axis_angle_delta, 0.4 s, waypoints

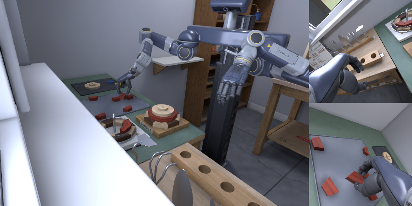R 416 -401 82, 0 0 -100, 48 -88 0, 21, tips 15 29 124, 22 66 125, 6 66 125, -10 43 56, -22 42 51. L 412 191 235, 0 0 -100, -100 0 0, 30, tips 15 -24 124, 24 -69 125, 7 -70 125, -10 -40 66, -22 -39 59. Base. Camera 1125 443 533, -69 -59 -42, -66 75 4

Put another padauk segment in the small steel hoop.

right position: 6.4 6.5 1.0; rotation: 0.01 -0.02 1.00 26.3; gripper: 0.7; thumb: 0.5 4.0 -2.0; index: -0.1 -2.3 -0.9; middle: -0.1 -2.1 -1.0; ring: 0.0 -0.1 0.0; little: 0.1 -0.1 0.1
left position: 0.0 0.0 0.0; rotation: 0.52 -0.85 0.07 0.3; gripper: 3.0; thumb: 0.0 0.0 0.0; index: 0.0 0.0 0.0; ring: 0.0 0.0 0.0; little: 0.1 0.0 0.0
base: 0.0 0.0 0.0
